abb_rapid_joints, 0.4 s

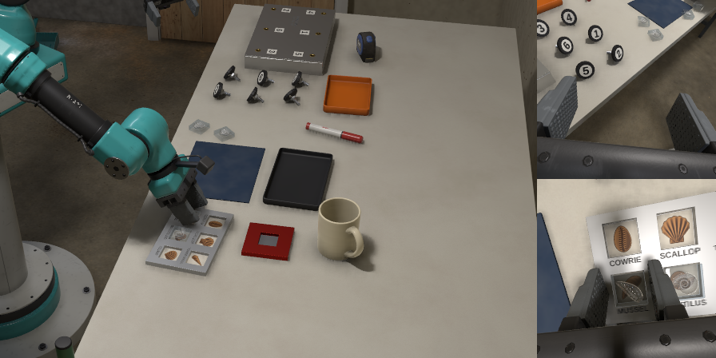R joints -3 62 68 158 -23 -5, 827 -66 31, 47 18 -86, 36 -93 0, 44. L joints 49 16 135 97 51 11, 393 399 146, 84 -37 -41, -42 -91 -4, 94. Camera 1752 -1112 1149, -46 65 -60, 81 59 1
T_ROB_R: MoveAbsJ [-2.6,62.4,68.5,157.9,-22.7,-4.8], vmax, fine, tool0;
T_ROB_R: g_MoveTo 43.6;
T_ROB_L: MoveAbsJ [49.3,15.6,135.1,96.7,50.6,10.8], vmax, fine, tool0;
T_ROB_L: g_MoveTo 94.0;

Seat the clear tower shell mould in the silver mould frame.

T_ROB_R: MoveAbsJ [-4.3,56.7,77.5,158.3,-21.3,-7.1], vmax, fine, tool0;
T_ROB_R: g_MoveTo 51.6;
